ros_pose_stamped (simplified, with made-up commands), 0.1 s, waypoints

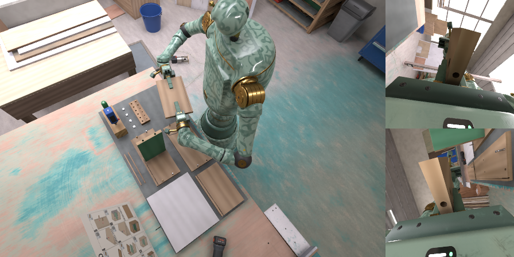R 342 -55 224, 0 100 0, -1 0 -100, 16. L 341 62 223, -1 -100 0, 1 0 100, 16. Base. Camera 467 673 1183, -16 -42 -89, -96 28 4
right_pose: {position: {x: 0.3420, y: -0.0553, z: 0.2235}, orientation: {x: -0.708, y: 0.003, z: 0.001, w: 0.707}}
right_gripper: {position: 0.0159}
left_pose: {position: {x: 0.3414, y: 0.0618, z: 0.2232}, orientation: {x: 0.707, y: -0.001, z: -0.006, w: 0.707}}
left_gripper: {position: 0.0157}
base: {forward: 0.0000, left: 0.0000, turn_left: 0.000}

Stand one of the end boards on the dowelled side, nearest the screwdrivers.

right_pose: {position: {x: 0.3420, y: -0.0558, z: 0.2240}, orientation: {x: -0.706, y: 0.002, z: 0.001, w: 0.709}}
right_gripper: {position: 0.0000}
left_pose: {position: {x: 0.3416, y: 0.0623, z: 0.2230}, orientation: {x: 0.709, y: 0.001, z: -0.002, w: 0.705}}
left_gripper: {position: 0.0000}
base: {forward: -0.0002, left: 0.0002, turn_left: 0.001}
